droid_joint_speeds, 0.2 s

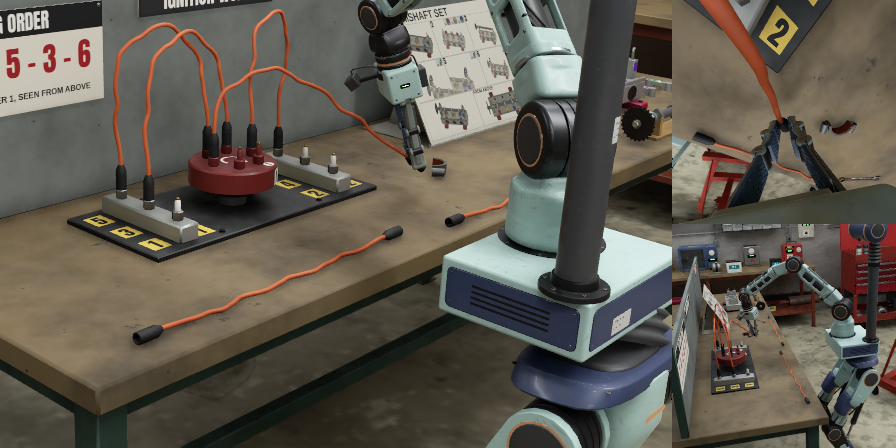R joints 32 42 9 83 -26 61 -64, 498 -316 71, -17 -24 -96, 80 -60 1, 17. Torso joints 352. Base. Camera -655 1306 659, 60 -72 -35, -76 -65 5

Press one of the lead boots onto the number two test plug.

[0.44, -0.22, 0.35, -0.01, 0.58, -0.01, -0.45, 1.00, 0.000, 0.000, 0.000, 0.00]
